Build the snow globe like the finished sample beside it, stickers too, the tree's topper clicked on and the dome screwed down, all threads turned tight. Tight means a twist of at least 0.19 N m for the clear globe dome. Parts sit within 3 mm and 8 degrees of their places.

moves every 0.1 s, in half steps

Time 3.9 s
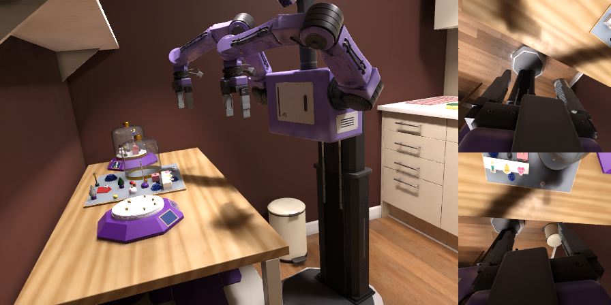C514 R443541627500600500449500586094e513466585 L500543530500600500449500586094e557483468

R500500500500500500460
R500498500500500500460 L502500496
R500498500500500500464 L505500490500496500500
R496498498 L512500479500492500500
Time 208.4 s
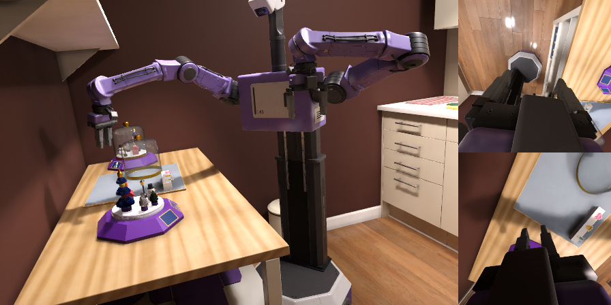C514 R369562559481597514559500581026e452499594 L552545508500600500401500486094e635504512

B496500430
B496500437
R502498498 B497500445
B498500455
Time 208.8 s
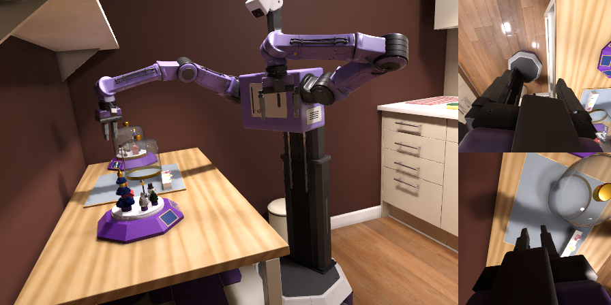C514 R363562598484597517573500568026e450499617 L532545513500600500400500506094e614504500

B498500467
R500500496 L502500498 B499500480
R503498494500500500500
R503498494 L504500498
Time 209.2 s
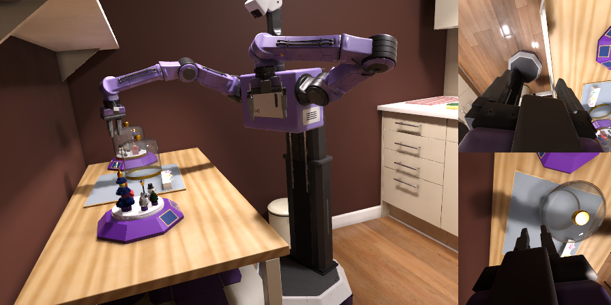C514 R362562612486597518578500563026e450499624 L525545515500600500401500513094e606504496

hold
R500500498
hold
hold
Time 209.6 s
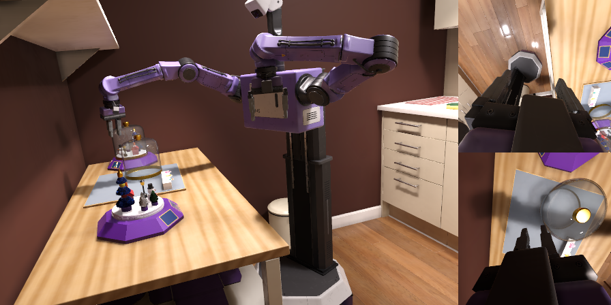C514 R362562611485597518578500563026e450499624 L526545515500600500401500512094e607504497

L500500500
hold
hold
hold
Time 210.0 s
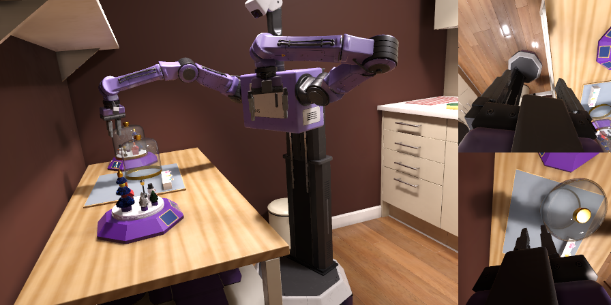C514 R362562611486597518578500563026e450499624 L526545515500600500401500512094e607504497

hold
R500498500500498500530
R502496502500496500500
R504494504498488500500
R507492507498478498500
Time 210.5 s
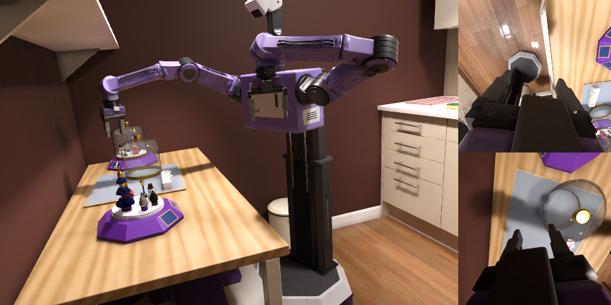C514 R362561611485597517576500565056e451498624 L526545515500600500401500512094e607504497

R511488511496460498500
R517486516496446496500
R520488520497432494500
R524490522497424492500
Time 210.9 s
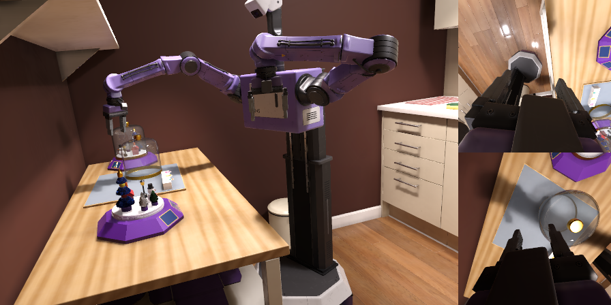C514 R364560613484598512560500580056e454491627 L526545515500600500401500512094e607504497

R524490524497420492500
R526492524497418492500
R526492524499418492500
R528492525499416490500
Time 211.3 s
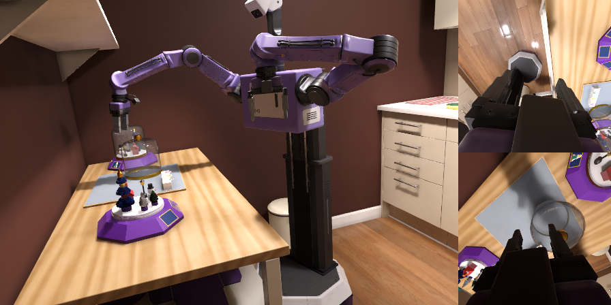C514 R368558616485599503520500598056e456483634 L526545515500600500401500512094e607504497

R528494525501416490500
R528494527501418490500
R528496527503418490500
R528496527503418492500
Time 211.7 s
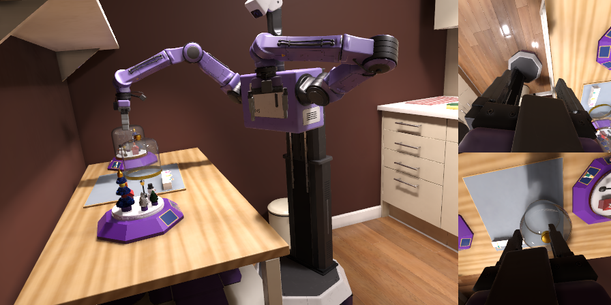C514 R373557621491600497468500595056e456480643 L526545515500600500401500512094e607504497

R528496529505418492500
R528496529505418492500
R526496528507418493500
R526500528507420493500
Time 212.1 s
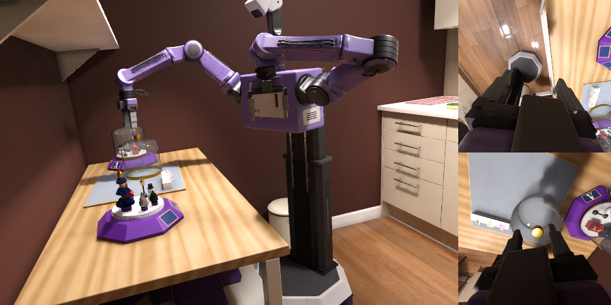C514 R377557626496600497429500571056e456478651 L526545515500600500401500512094e607504497

R522506526507430495500
R520512522506440497500
R515516515504456498500
R509518509502472498500
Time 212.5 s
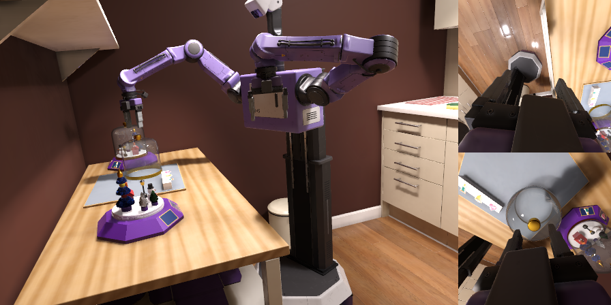C514 R381558629500600499409500541056e456478656 L526545515500600500401500512094e607504497

R506514505502486498500
R502510502
R500506502500498500500
hold
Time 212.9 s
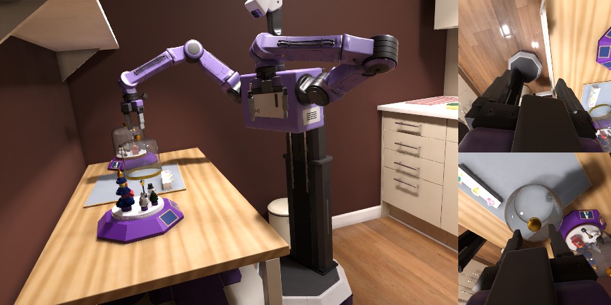C514 R381560630500600500406500535056e456478657 L526545515500600500401500512094e607504497

hold
hold
R502502500
R502506500
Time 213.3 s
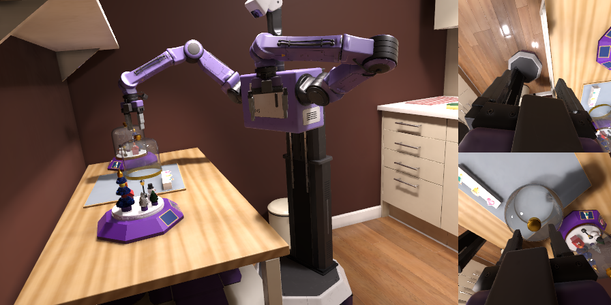C514 R381560630500600500406500535056e456478657 L526545515500600500401500512094e607504497

R502514500
R502526502
R502538502
R502546502
